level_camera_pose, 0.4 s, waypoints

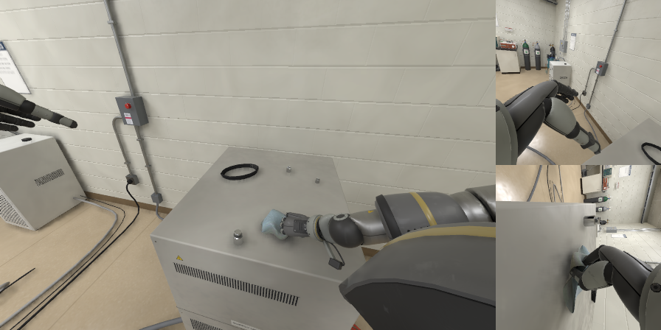R 133 461 404, 5 75 66, -99 -4 13, 0, tips 21 47 98, 16 54 106, 3 40 103, -10 42 102, -24 43 92. L -324 75 298, 27 61 75, 91 9 -40, 81, tips 13 10 103, 18 -89 104, 3 -89 105, -11 -90 102, -24 -88 86. Camera 477, 0 48 88, 100 0 0
R533615351505575566401496513000t500500500i500500500m500500500r500500500l500500500 L419519324527561575591509460081t500500500i500500500m500500500r500500500l500500500

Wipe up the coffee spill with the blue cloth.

R529615360505575566401496513000t497522484i501474489m501495497l501499500 L419519325
